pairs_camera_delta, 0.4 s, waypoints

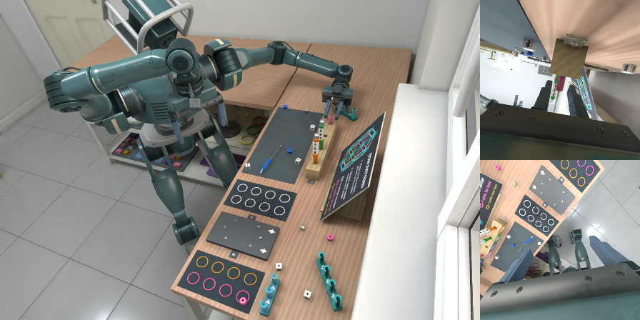R -101 -80 880, 13 71 69, -88 41 -25, 110. L 346 -169 1269, -35 85 -40, 91 20 -38, 30. Base. Camera 1638, -13 -71 -69

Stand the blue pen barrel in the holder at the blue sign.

R: position x=+0 y=+0 z=+0 | L: position x=-36 y=-58 z=-19 rotation rx=+0.0 ry=+0.0 rz=-0.1 | base forward=+0 left=+0 turn_left=+0.0
